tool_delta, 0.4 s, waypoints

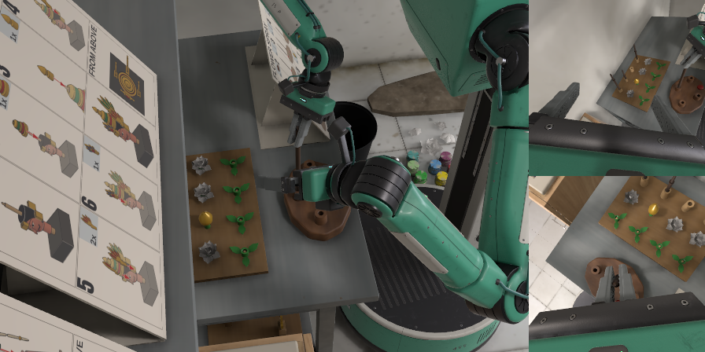R 15 1204 1031, -30 88 -37, -78 0 62, 8. L 0 945 725, -64 55 53, 77 43 47, 110. Camera 1467, -4 79 61, 100 5 0

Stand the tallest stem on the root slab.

R489501519500500500492 L500500500500500500500
